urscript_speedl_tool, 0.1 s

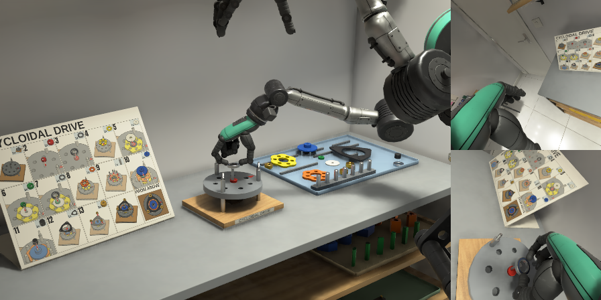R 20 655 1710, -1 100 1, -100 -1 2, 15, tips 17 26 107, 17 67 109, 6 45 62, -11 42 56, -22 42 51. L 52 207 1199, 0 100 -1, 100 0 3, 96, tips 15 12 123, 21 -106 124, 4 -106 125, -13 -107 122, -28 -104 102. Base. Camera 1572, 0 34 94, 100 0 0

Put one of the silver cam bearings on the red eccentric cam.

speedl(in_tool([-0.003, -0.003, 0.021, 0.00, 0.00, 0.00]), a=5) # right
rq_move(254) # right
set_thumb([0.000, 0.000, 0.000]) # right
set_index([0.000, 0.000, 0.000]) # right
set_middle([0.000, 0.000, 0.000]) # right
set_ring([0.000, 0.000, 0.000]) # right
set_little([0.000, 0.000, 0.000]) # right
speedl(in_tool([0.000, 0.000, 0.000, 0.00, 0.00, 0.00]), a=5) # left
rq_move(0) # left
set_thumb([0.000, 0.000, 0.000]) # left
set_index([0.000, 0.000, 0.000]) # left
set_middle([0.000, 0.000, 0.000]) # left
set_ring([0.000, 0.000, 0.000]) # left
set_little([0.000, 0.000, 0.000]) # left
set_base([0.000, 0.000, 0.00])
